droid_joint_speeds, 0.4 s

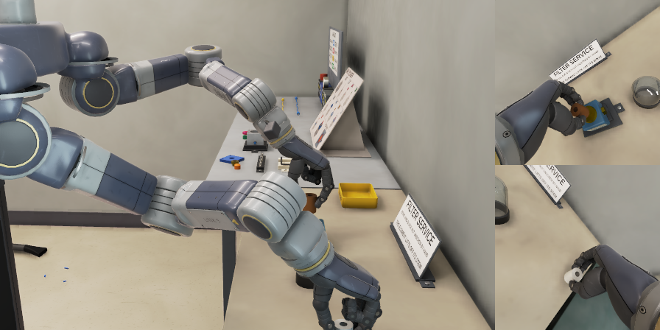R joints -32 58 75 95 -24 -90 -64, 547 -256 50, 0 0 -100, 97 26 0, 18, tips 15 31 124, 24 65 126, 6 62 125, -10 40 59, -21 39 54. L joints 35 95 -97 99 59 -68 73, 545 111 111, 0 0 -100, -100 -1 0, 18, tips 15 -30 124, 24 -63 125, 5 -64 125, -10 -41 59, -21 -40 53. Torso joints 569. Base. Camera 401 -905 491, 2 96 -28, 100 -2 -1

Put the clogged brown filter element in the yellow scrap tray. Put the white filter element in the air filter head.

[0.03, 0.05, -0.06, 0.01, -0.04, -0.06, 0.01, 0.97, -0.003, -0.011, 0.005, 0.002, 0.006, 0.002, 0.001, 0.007, 0.003, -0.002, 0.004, -0.006, -0.001, 0.003, -0.002, 0.01, 0.04, 0.07, -0.01, 0.07, -0.04, -0.05, 0.96, 0.002, -0.020, -0.013, -0.003, 0.010, -0.003, 0.001, 0.010, -0.003, 0.000, -0.002, -0.004, -0.002, -0.004, -0.004, 0.001, 0.000, 0.000, 0.000]
